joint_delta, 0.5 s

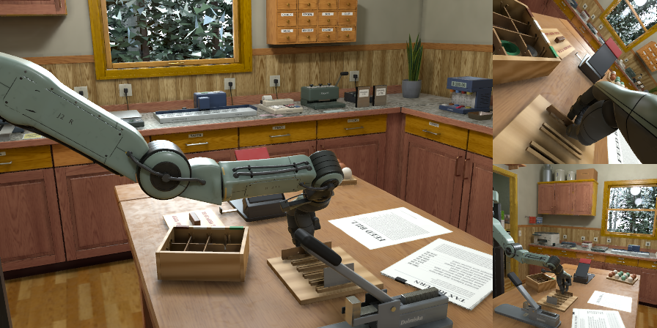R joints -42 46 44 37 -84 -97, 496 544 42, 12 11 -99, -70 71 -1, 8, tips 20 43 149, 31 70 150, 8 70 150, -13 48 80. Torso joints 708. Base. Camera 865 -515 574, -43 86 -27, 90 44 -2

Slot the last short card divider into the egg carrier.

R500500500500500500492t500504500i500494499m500494500r500500500 B500500500
